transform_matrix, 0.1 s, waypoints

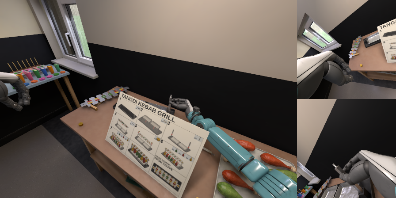R 685 -200 138, 56 83 -8, 83 -56 -1, 0, tips 17 36 124, 18 57 125, 6 45 63. L 491 370 323, 0 0 -100, -100 0 0, 10, tips 15 -35 125, 21 -59 125, 4 -59 125. Base. Head -6 36. Camera 154 -9 563, 80 -8 -59, -10 -99 0
right matrix: 0.052 0.829 0.557 0.685 0.056 -0.559 0.827 -0.200 0.997 -0.011 -0.076 0.138; gripper: 0.000; thumb: 0.017 0.036 0.124; index: 0.018 0.057 0.125; middle: 0.006 0.045 0.063
left matrix: -0.001 -1.000 0.000 0.491 -1.000 0.001 -0.002 0.370 0.002 0.000 -1.000 0.323; gripper: 0.010; thumb: 0.015 -0.035 0.125; index: 0.021 -0.059 0.125; middle: 0.004 -0.059 0.125
base: 0.000 0.000 0.000
head: -0.101 0.635

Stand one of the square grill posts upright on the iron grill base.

right matrix: 0.052 0.829 0.556 0.685 0.056 -0.559 0.827 -0.200 0.997 -0.012 -0.076 0.128; thumb: 0.017 0.035 0.124; index: 0.018 0.058 0.125
left matrix: -0.001 -1.000 0.000 0.491 -1.000 0.001 -0.002 0.370 0.002 0.000 -1.000 0.324; middle: 0.005 -0.059 0.125
